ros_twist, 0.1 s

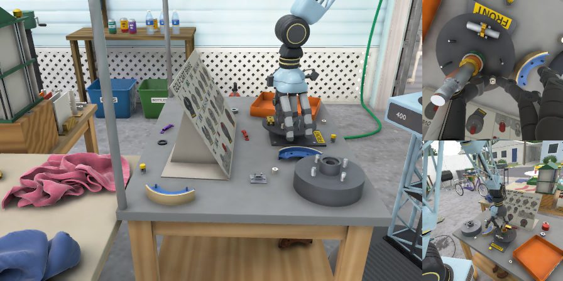R 500 -208 86, -1 -1 -100, 13 99 -1, 11, tips 0 -18 176, 30 100 173, 0 16 179, -30 101 173. Base. Camera 1135 708 555, -35 -83 -44, -92 39 -1

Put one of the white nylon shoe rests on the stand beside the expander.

twist: {linear: {x: -0.001, y: -0.008, z: -0.035}, angular: {x: 0.00, y: 0.00, z: 0.00}}
gripper: {position: 0.000}
thumb: {thumb_x: 0.000, thumb_y: 0.000, thumb_z: 0.000}
index: {index_x: 0.000, index_y: 0.000, index_z: 0.000}
middle: {middle_x: 0.000, middle_y: 0.000, middle_z: 0.000}
ring: {ring_x: 0.000, ring_y: 0.000, ring_z: 0.000}
cmd_vel: {linear: {x: 0.000, y: 0.000}, angular: {z: 0.00}}
